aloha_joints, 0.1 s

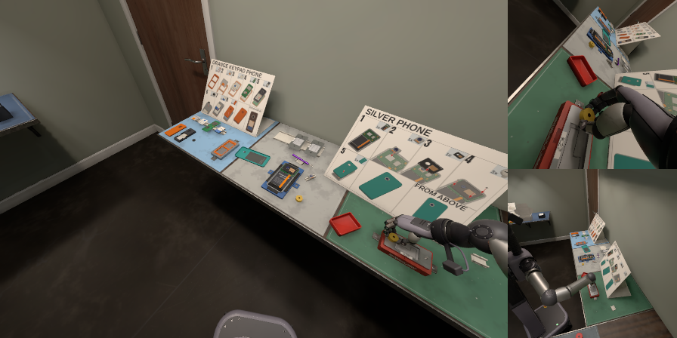R joints 101 97 68 101 -67 -53 -48, 412 -373 43, -2 -1 -100, 74 67 -2, 17, tips 12 25 104, 18 55 105, 3 54 105, -10 50 102. Torso joints 715. Base. Camera 128 10 587, 67 11 -73, 15 -99 0
[1.770, 1.697, 1.184, 1.769, -1.169, -0.925, -0.845, 0.22, 0.012, 0.025, 0.104, 0.018, 0.055, 0.105, 0.003, 0.054, 0.105, -0.010, 0.050, 0.102, 0.715, 0.000, 0.000, 0.000]

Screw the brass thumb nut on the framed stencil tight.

[1.692, 1.804, 1.246, 2.014, -1.731, -0.753, 0.070, 0.04, 0.014, 0.041, 0.099, 0.017, 0.045, 0.102, 0.004, 0.047, 0.102, -0.010, 0.050, 0.102, 0.715, 0.000, 0.000, 0.000]
